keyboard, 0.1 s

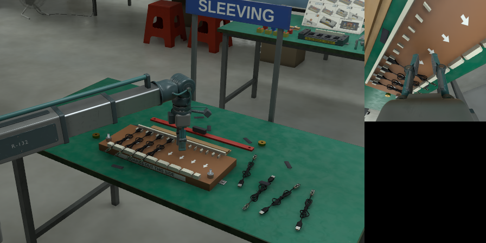R 4 827 1464, 0 100 0, 19 0 -98, 30. Base. Camera 903, 0 45 89, 100 -1 0

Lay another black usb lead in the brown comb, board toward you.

> d23 s4 e12
